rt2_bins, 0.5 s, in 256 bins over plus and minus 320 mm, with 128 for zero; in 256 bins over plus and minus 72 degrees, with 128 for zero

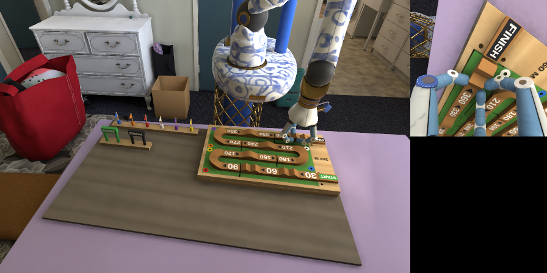R 362 159 42, -2 -4 -100, 100 -8 -2, 23, tips 0 -26 133, 12 11 130, -11 11 131. Base. Camera 1018 -97 594, -76 -5 -65, -7 100 0

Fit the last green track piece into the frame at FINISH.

0 128 128 128 128 128 128 205 128 124 130 130 131 129 126 132 129 128 128 128
